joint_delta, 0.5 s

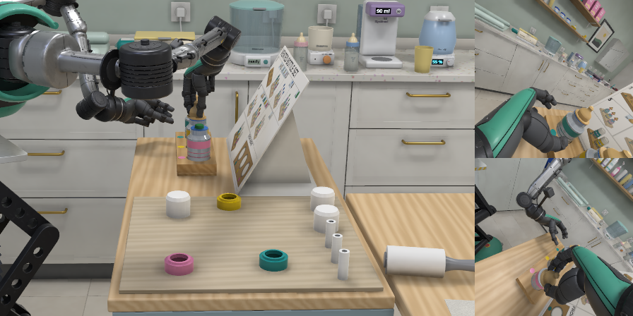R joints 93 68 -87 103 118 -68 -50, 452 -212 161, 0 0 -100, 17 99 0, 24, tips 15 26 124, 24 65 126, 6 65 125, -10 42 56, -22 42 51. L joints 109 4 -137 113 -155 92 38, 504 -5 90, 80 -48 -36, -51 -86 -1, 66, tips 15 -6 124, 24 -87 126, 6 -87 125, -10 -40 66, -22 -39 60. Torso joints 313. Base. Camera -542 -1703 642, 57 76 -32, 80 -59 2

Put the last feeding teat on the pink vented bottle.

R480442498455481524503486t501510498i499494498m500496498r500499501l501500500 L497499498497498498501501t500500500i500500500m500500500r500500500l500500500 T501 B500500500
